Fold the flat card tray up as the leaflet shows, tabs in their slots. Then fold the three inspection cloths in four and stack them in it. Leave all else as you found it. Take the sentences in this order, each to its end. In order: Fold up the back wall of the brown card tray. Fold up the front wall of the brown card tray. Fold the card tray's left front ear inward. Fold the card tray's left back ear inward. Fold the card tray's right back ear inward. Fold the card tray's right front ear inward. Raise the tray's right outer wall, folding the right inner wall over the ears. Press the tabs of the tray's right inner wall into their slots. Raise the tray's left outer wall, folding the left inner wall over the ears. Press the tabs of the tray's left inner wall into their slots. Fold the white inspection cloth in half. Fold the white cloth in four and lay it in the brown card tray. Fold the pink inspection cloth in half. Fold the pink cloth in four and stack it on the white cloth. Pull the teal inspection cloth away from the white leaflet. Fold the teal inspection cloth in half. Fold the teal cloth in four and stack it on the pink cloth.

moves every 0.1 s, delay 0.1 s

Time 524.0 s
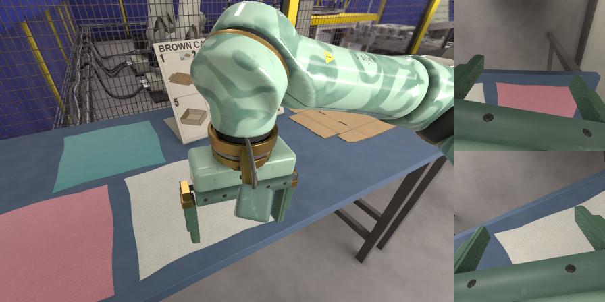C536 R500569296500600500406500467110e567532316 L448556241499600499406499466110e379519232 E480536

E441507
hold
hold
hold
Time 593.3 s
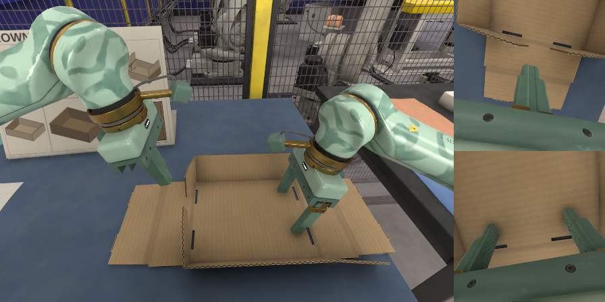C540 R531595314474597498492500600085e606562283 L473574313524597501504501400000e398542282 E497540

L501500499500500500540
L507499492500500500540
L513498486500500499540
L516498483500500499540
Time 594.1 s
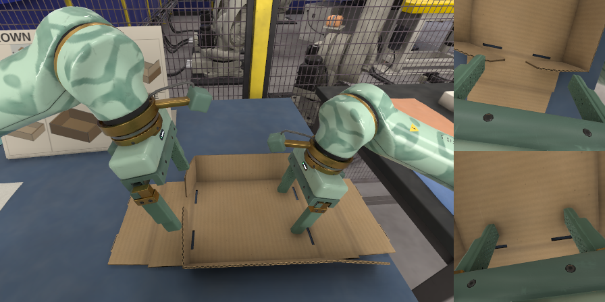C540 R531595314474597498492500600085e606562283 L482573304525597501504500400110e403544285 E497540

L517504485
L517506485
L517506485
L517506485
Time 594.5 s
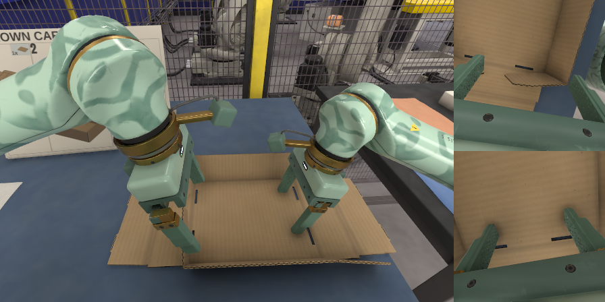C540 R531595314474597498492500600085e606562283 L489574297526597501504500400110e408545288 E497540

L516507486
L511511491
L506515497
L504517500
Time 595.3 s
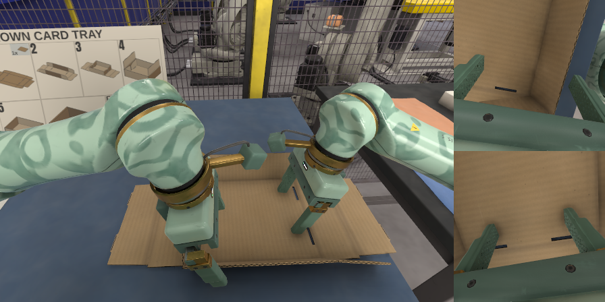C540 R531595314474597498492500600085e606562283 L497585292526597501504500400110e414552289 E497540

L499514509
L500512509
L500509510
L499507510
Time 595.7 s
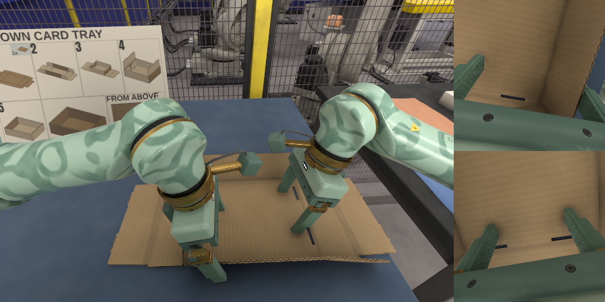C540 R531595314474597498492500600085e607562283 L497592296526597501504500400110e413556288 E497540

L499507508e500507498
L500506505
L500505502
L500504501
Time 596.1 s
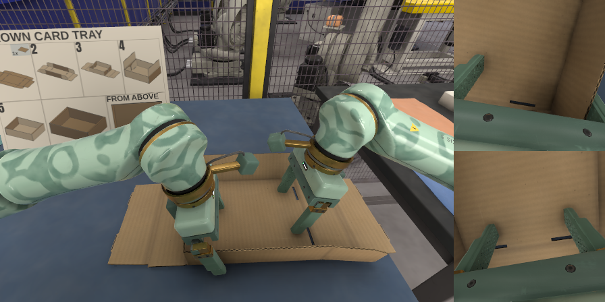C540 R531595314474597498492500600085e606562283 L497595299526597501504500400110e413558288 E497540

L500504501
hold
hold
R502495498500502501460 L500502500
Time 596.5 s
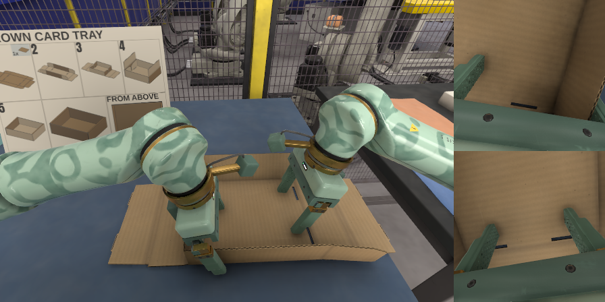C540 R531595314474597498492500600085e606562283 L497596300526597502504501400110e413559288 E497540

R504488498500504502460
R508482503501504502460e505497497
R512479510501502501460
R513479514500500500460
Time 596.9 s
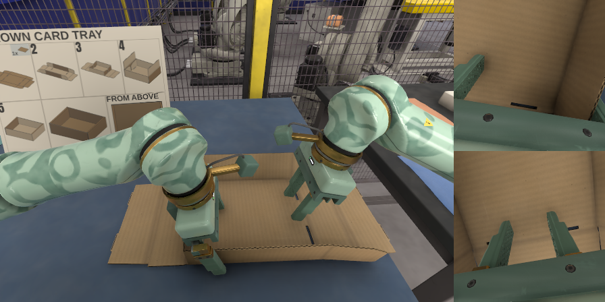C540 R533590314472596499496500600040e608562282 L497596300526597502504501400110e413559288 E497540

R513479514
R513479514
R514480515
R516485523
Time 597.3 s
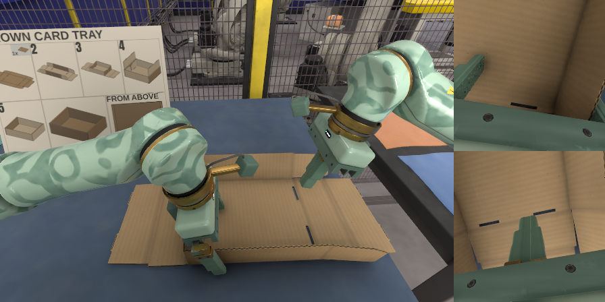C540 R539581320472596499496500600000e609555283 L497596300526597502504501400110e413559288 E497540

R518490531
R519493534500500499500
R518494533
R513499529
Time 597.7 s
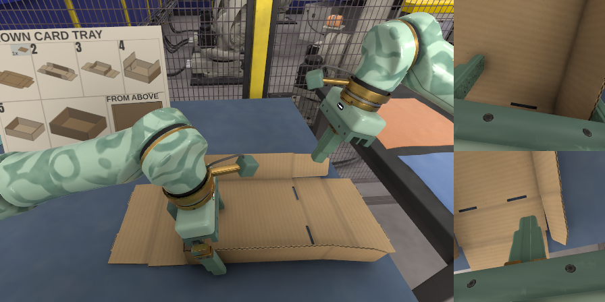C540 R546576332472596498496501600000e608549284 L497596300526597502504501400110e413559288 E497540

R507505525
R504508522
R504509520
R502513512
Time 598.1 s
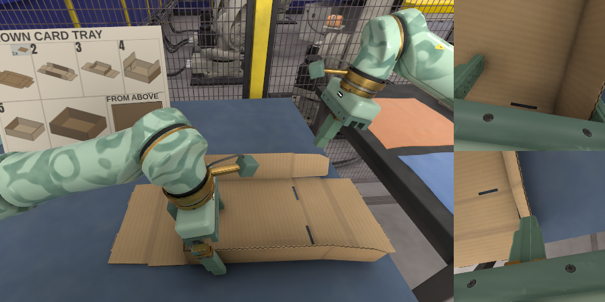C540 R550577344472596498496501600000e604546288 L497596300526597502504501400110e413559288 E497540

R500519504
R500522501
R501522498
R502516490
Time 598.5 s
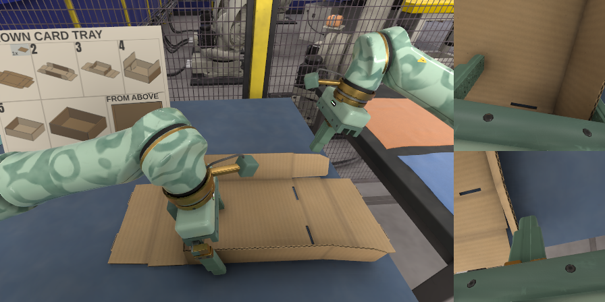C540 R551585347472596498496501600000e603550288 L497596300526597502504501400110e413559288 E497540

R504509482
R504503478e516510486
R503501476
R499503475
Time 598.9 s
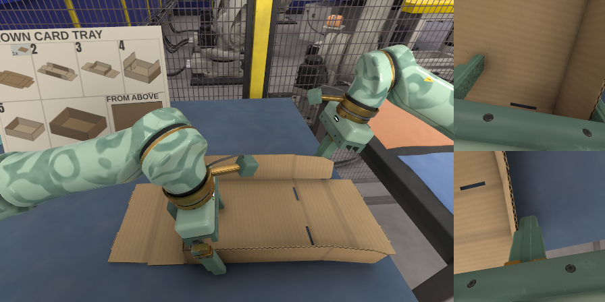C540 R552589341472596499496500600000e608554284 L497596300526597502504501400110e413559288 E497540

R496503475
R491503476
R487503478
R483501481
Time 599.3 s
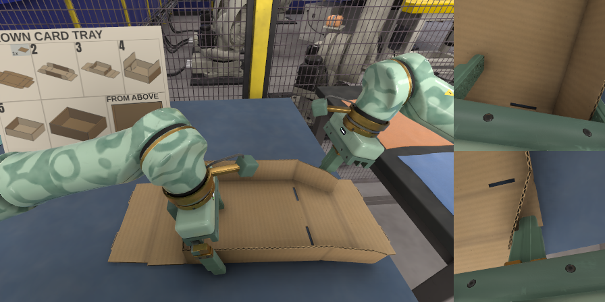C540 R551589330473596500497499600000e613556280 L496596300526597502504501400110e413559288 E497540

R480499484
R478499488
R477499492
R476499496
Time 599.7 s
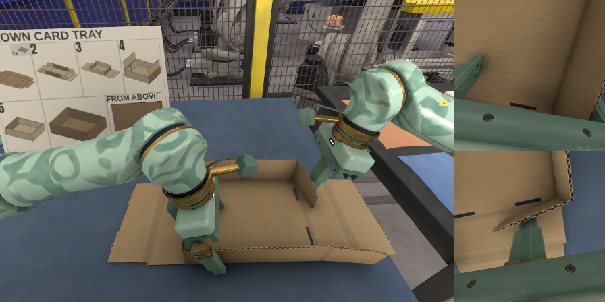C540 R542590324473596499496500600000e611558281 L496596300526597502504501400110e413559288 E497540

R475499500
R476500504
R478500508
R482500510
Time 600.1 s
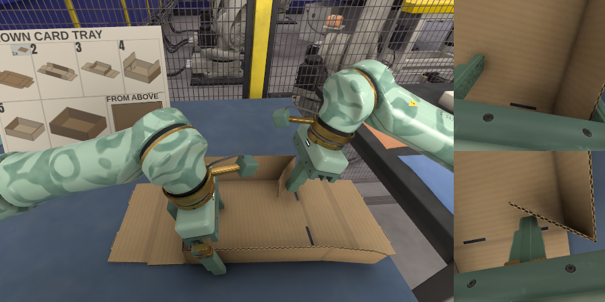C540 R532590323473596499496500600000e604559286 L496596300526597502504501400110e413559288 E497540

R486500510
R490499510
R493499509
R496500506
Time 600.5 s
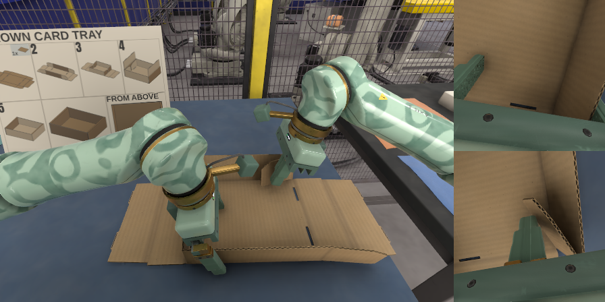C540 R525590328473596499496501600000e597558290 L497596300526597502504501400110e413559288 E497540

R499500501
R506499493e506504496
R512499486e514506491
R518500485
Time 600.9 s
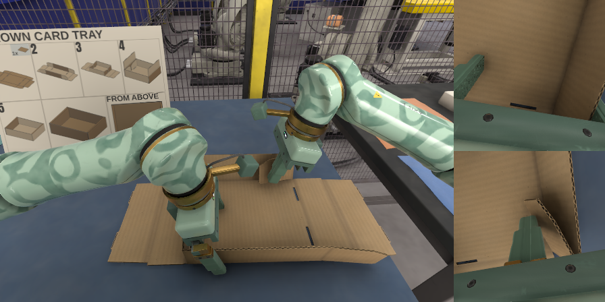C540 R525589328473596499496500600000e597558290 L497596300526597502504501400110e413559288 E497540

R522500487
R524500491
R526500494
R531499494
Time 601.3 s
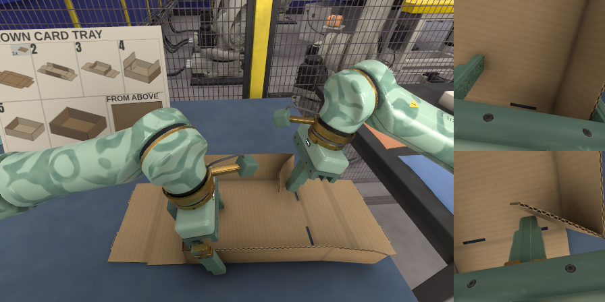C540 R534589323473596499496500600000e606559284 L496596300526597502504501400110e413559288 E497540

R536498491
R539498481
R540499470
R538499464
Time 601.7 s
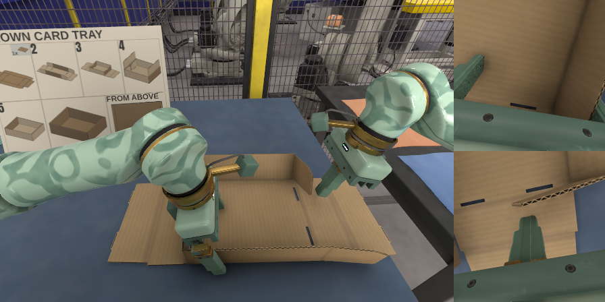C540 R550589318473596499496500600000e618557274 L496596300526597502504501400110e413559288 E497540

R532499465
R519500478499500500500
R506500492
hold
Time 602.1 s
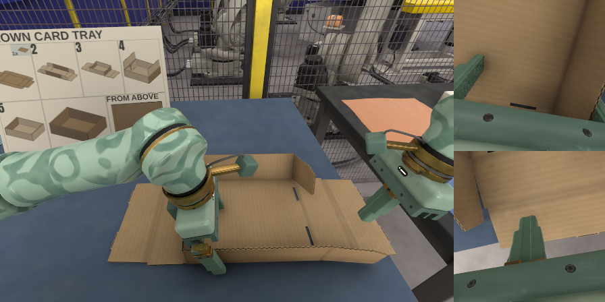C540 R563589305473596500496499600000e630554258 L496596300526597502504501400110e413559288 E497540

hold
R508500484497500500500
R514500468495499500500
R511499462496499501500
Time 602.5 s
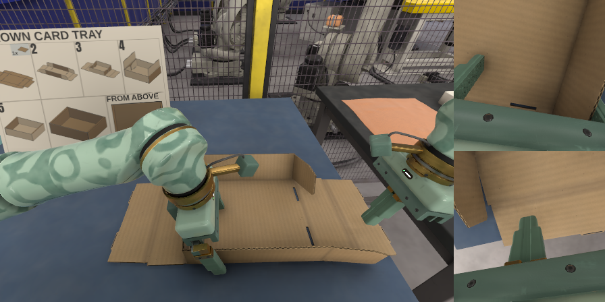C540 R565589302473596497496502600000e631553255 L497596300526597502504501400110e413559288 E497540

R503499462
R491499466
R479499473
R470499484
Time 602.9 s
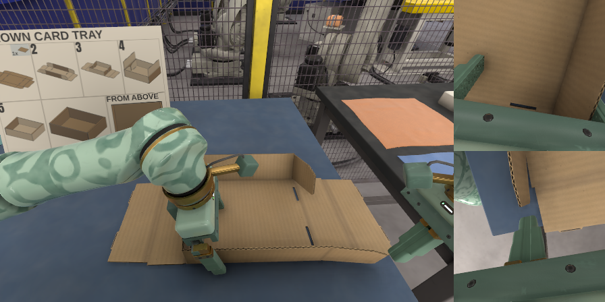C540 R566589286473596494495505600000e636548244 L496596300526597502504501400110e413559288 E497540

R468500494
R478501506502501503500
R490501515505501506500
R498501521
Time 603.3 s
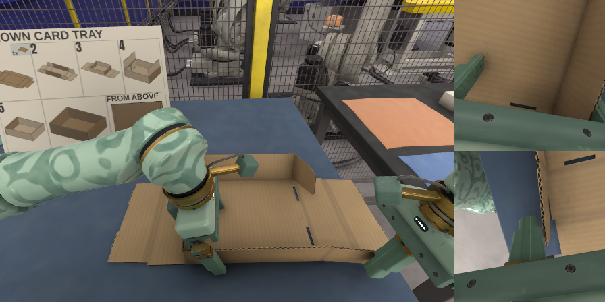C540 R554589283471596496496503600000e632553253 L497596300526597502504501400110e413559288 E497540

R499502523
R496502525
R493502524
R489501522
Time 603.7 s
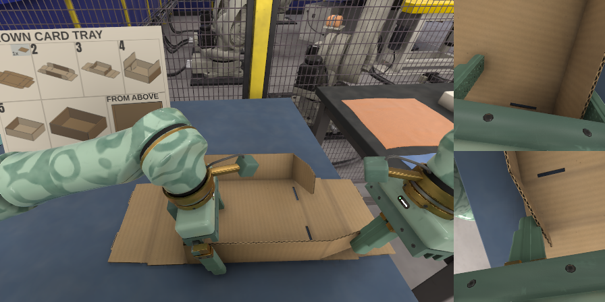C540 R553589292468595498496501600000e630556257 L497596300526597502504501400110e413559288 E497540

R486500519
R483500516
R480500513
R477500509501500500500
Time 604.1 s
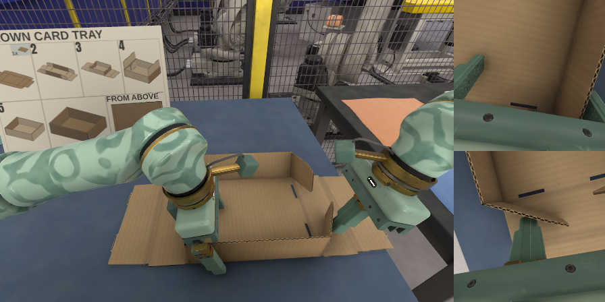C540 R547590301468595498496501600000e624559266 L496596300526597502504501400110e413559288 E497540

R476499505
R476499500
R476500496
R477500492
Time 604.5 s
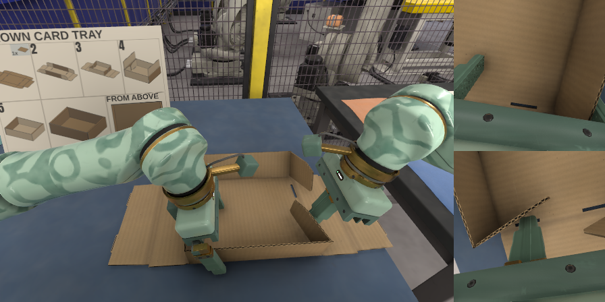C540 R536590303468595498496500600000e616561275 L496596300526597502504501400110e413559288 E497540

R479499489
R482499486e487508509
R484499484
R488500484
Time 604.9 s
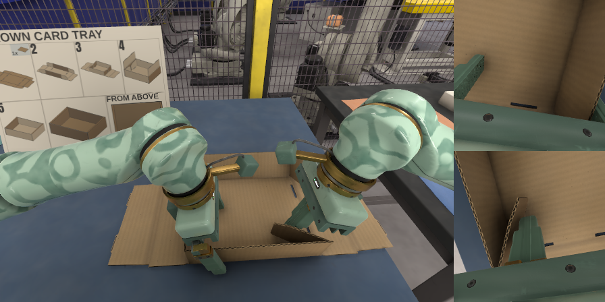C540 R527589299468595499496500600000e610563280 L497596300526597502504501400110e413559288 E497540

R492500485
R496500490
R499500497
R505500507
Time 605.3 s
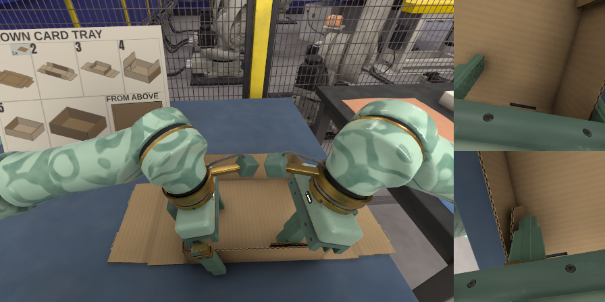C540 R524589293468595499497499600000e607564282 L497596300526597502504501400110e413559288 E497540

R511500517
R517500521
R522500519
R526500514
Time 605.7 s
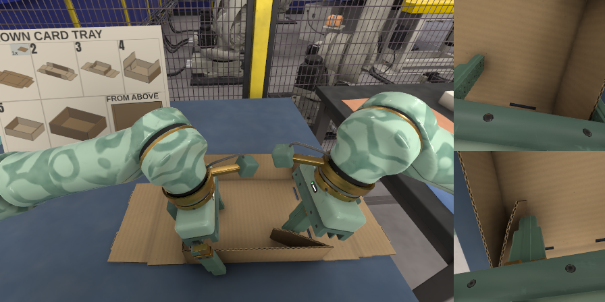C540 R528589299467595499496500600000e610563280 L497596300526597502504501400110e413559288 E497540

R530500510
R536498511500501498500
R540497514500502496500
R530498510499508496500
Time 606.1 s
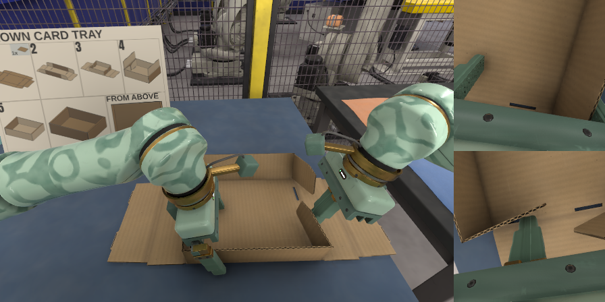C540 R541589305468595499497500600000e619560272 L496596300526597502504501400110e413559288 E497540

R518499505497514497500
R512500503496517498500
R511500502496518498500
R511500502496518498500
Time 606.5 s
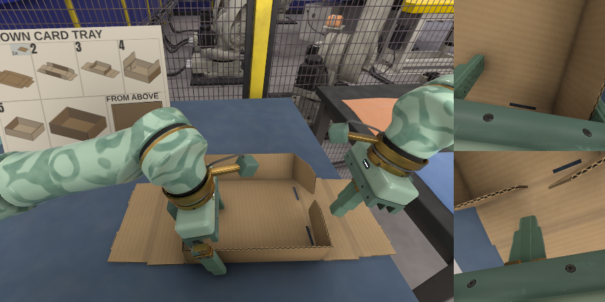C540 R551589308472596500515504599000e623557268 L497596300526597502504501400110e413559288 E497540

R511500502496518498500
R512500502496519498500
R512499502496518499500
R511500502496518499500
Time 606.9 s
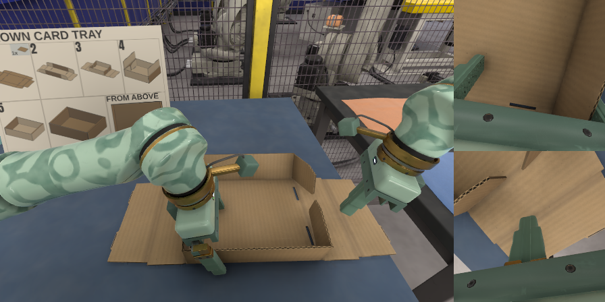C540 R556589309475597502542509590000e625557266 L497596300526597502504501400110e413559288 E497540

R511500502496518498500
R511500503496518498500
R512499503496518498500
R512500502496518498500
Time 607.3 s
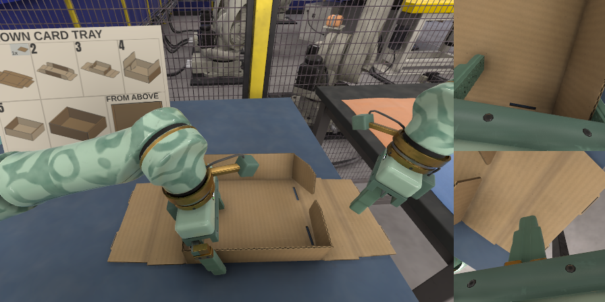C540 R561589310478597502565513574000e626556264 L497596300526597502504501400110e413559288 E497540

R511500502497518498500
R512500502497518498500
R512499502496517498500
R511500501496517499500
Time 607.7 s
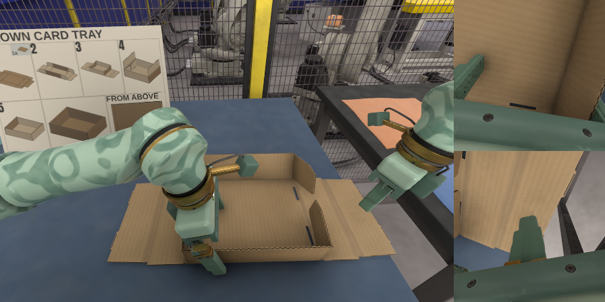C540 R566589311481598503584514552000e627556262 L497596300526597502504501400110e413559288 E497540

R511500501496518499500
R512500502496518498500e500503498
R512500502496518498500
R511500502496518498500
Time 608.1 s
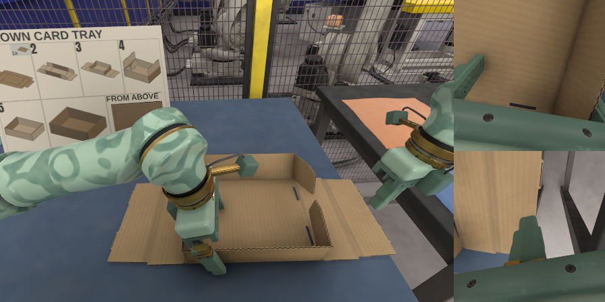C540 R571589312484599501595515527000e628556261 L497596300526597502504501400110e413559288 E497540

R511500502496517498500
R507499501498510499500
hold
hold
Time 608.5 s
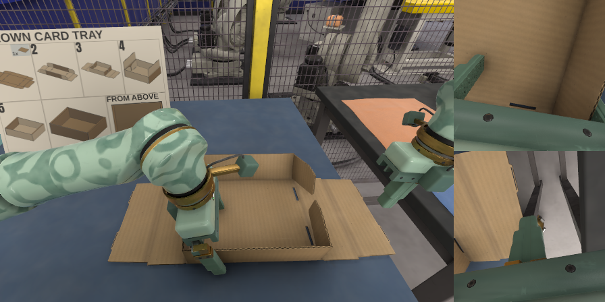C540 R576589313486599500599514504000e628556260 L496596300526597502504501400110e413559288 E497540

hold
Re501496500
Re503488499
Re504483498
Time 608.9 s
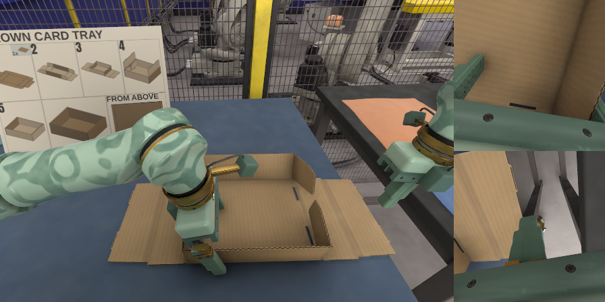C540 R576589313486599500599514504000e628555260 L496596300526597502504501400110e413559288 E497540

Re504481497
Re503482498
R500500500500501500500e503483497
Re502483498
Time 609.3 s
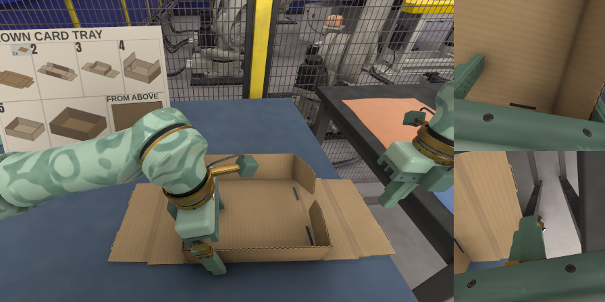C540 R576589313486599500599514504000e630547259 L497596300526597502504501400110e413559288 E497540

Re501483499
Re501484498
Re501483497
Re500482498
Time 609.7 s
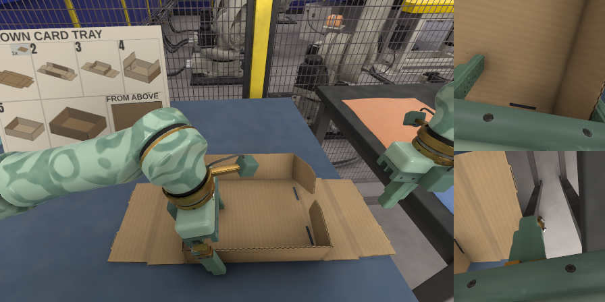C540 R575589313486599500599514503000e630540259 L497596300526597502504501400110e413559288 E497540

R501499500e500484498
Re500486498
hold
hold
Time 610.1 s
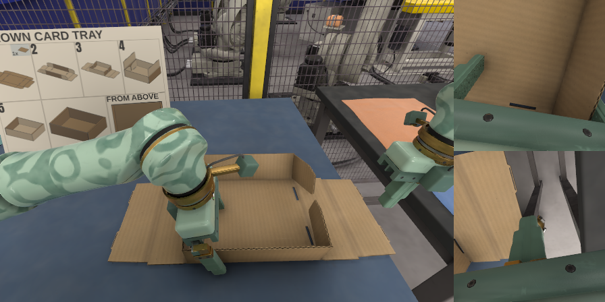C540 R576589313486599500599514503000e630533258 L497596300526597502504501400110e413559288 E497540

R499501499e499497501
R499509499500500501500
R498517500500500502500
R499520500
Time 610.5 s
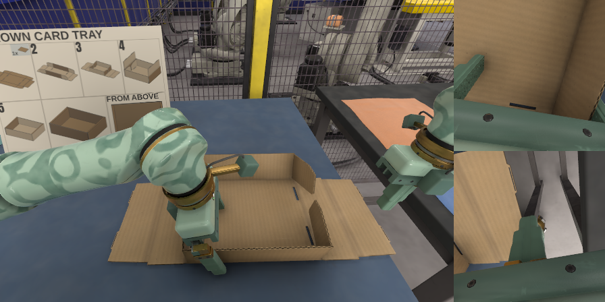C540 R575592313485599500599515504000e630532258 L497596300526597502504501400110e413559288 E497540

R499518500
R497511499
R495503499500500501500
R495497500500500503500
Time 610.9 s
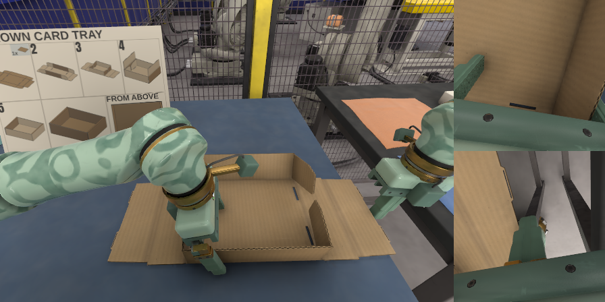C540 R574598313484599499599516504000e630535259 L496596300526597502504501400110e413559288 E497540

R496494500500500506500
R496492500500500510500
R494491500500500513500
R492492499500500514500
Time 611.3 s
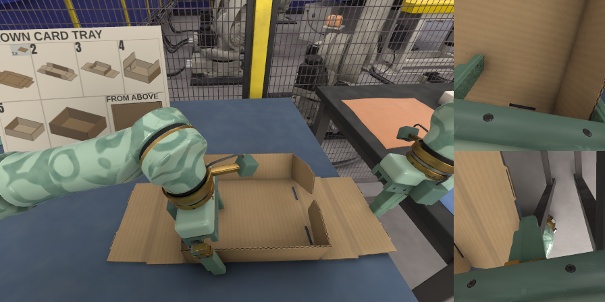C540 R573595313474596499596527503000e631536257 L496596300526597502504501400110e413559288 E497540

R489492499500500514500
R487492499500500513500
R486491499499500512500
R485491499499500511500
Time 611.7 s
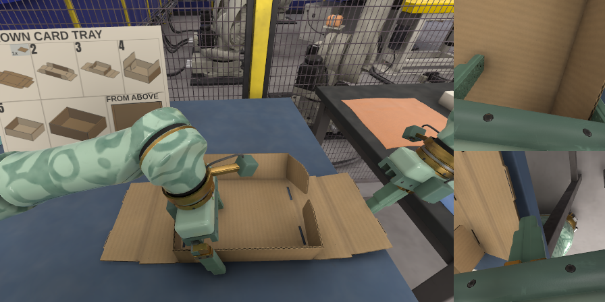C540 R568592312455590499589545503000e633538253 L496596300525597502505501400110e413558288 E497540

R485490499500500510500
R485487499500499508500
R484484499500499506500
R483482500
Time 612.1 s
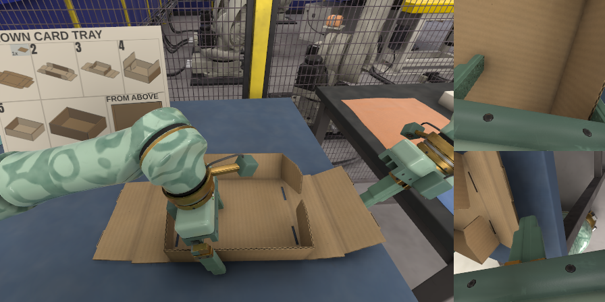C540 R563587312444583498583556503000e633539253 L496596300525597502504501400110e413558288 E497540

R482481500
R480481499e496490508
R479482499
R479484499500500501500
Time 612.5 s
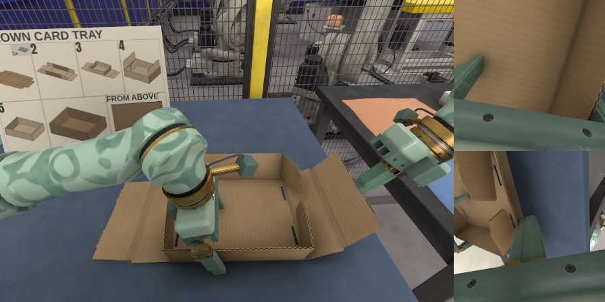C540 R555579312443582498582557503000e632536256 L496596300526597502504501400110e413559288 E497540

R481489499
R488494499
hold
hold
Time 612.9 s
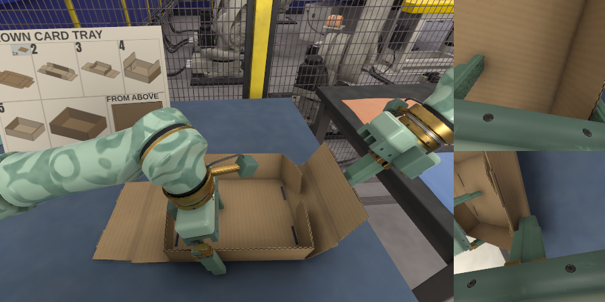C540 R549575312443582498582557503000e629534260 L496596300526597502504501400110e413559288 E497540

hold
R496501502500500500540
R492502504500499500540
R489502503500499500540
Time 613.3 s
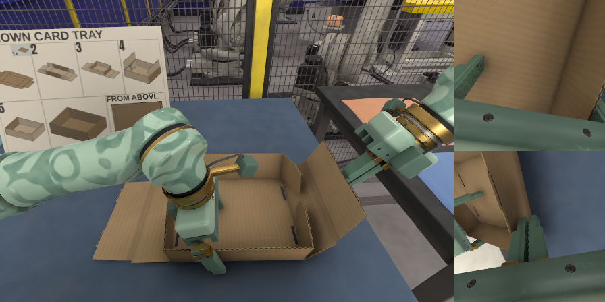C540 R548575312443582498582557503018e629534260 L496596300526597502504501400110e413559288 E497540

R488502500500500500517
R487502498
R486502499
R486502499
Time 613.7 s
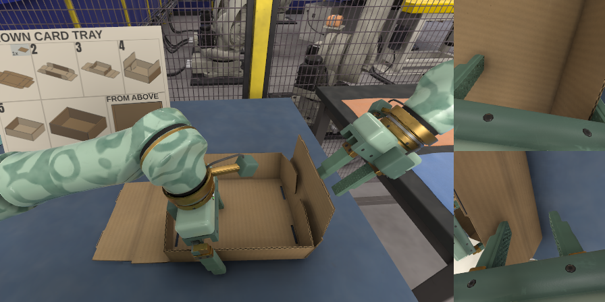C540 R543576313443582498582557504050e627533264 L496596300526597502504501400110e413559288 E497540

R486503499
R486503499
R486503499
R486504499
